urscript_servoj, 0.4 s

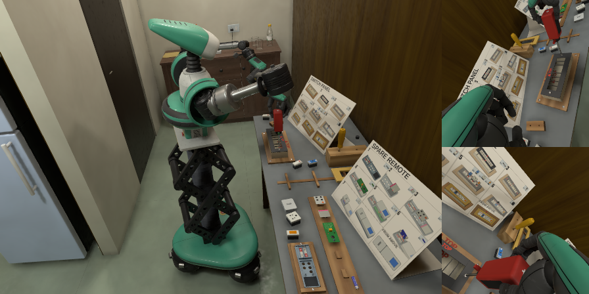R joints 121 34 -113 132 -108 94 -74, 375 -107 260, -6 -23 -97, 96 -27 0, 36, tips 19 18 124, 22 69 125, 6 68 125, -10 43 55, -22 42 51. L joints 109 85 -100 120 108 -60 -23, 410 254 288, -1 0 -100, -58 82 1, 7, tips 17 -31 106, 18 -63 108, 7 -43 74, -10 -40 66, -21 -39 60. Torso joints 324. Base. Camera -162 -1321 993, 16 81 -56, 96 -26 -10
servoj([2.1083, 0.5891, -1.9684, 2.2974, -1.8878, 1.6409, -1.2871]) # right
rq_move(161) # right
set_thumb([0.019, 0.018, 0.124]) # right
set_index([0.022, 0.069, 0.125]) # right
set_middle([0.006, 0.068, 0.125]) # right
set_ring([-0.010, 0.043, 0.055]) # right
set_little([-0.022, 0.042, 0.051]) # right
servoj([1.8939, 1.4846, -1.7380, 2.0917, 1.8830, -1.0520, -0.3991]) # left
rq_move(236) # left
set_thumb([0.017, -0.031, 0.106]) # left
set_index([0.018, -0.063, 0.108]) # left
set_middle([0.007, -0.043, 0.074]) # left
set_ring([-0.010, -0.040, 0.066]) # left
set_little([-0.021, -0.039, 0.060]) # left
set_torso([0.324])
set_base([0.000, 0.000, 0.0000])

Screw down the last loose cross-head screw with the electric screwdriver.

servoj([2.1028, 0.5911, -1.9750, 2.3025, -1.8971, 1.6382, -1.2812]) # right
rq_move(201) # right
set_thumb([0.019, 0.054, 0.112]) # right
set_index([0.021, 0.050, 0.119]) # right
set_middle([0.006, 0.052, 0.118]) # right
set_ring([-0.010, 0.043, 0.056]) # right
set_middle([0.007, -0.044, 0.074]) # left
set_base([0.000, 0.000, -0.0001])
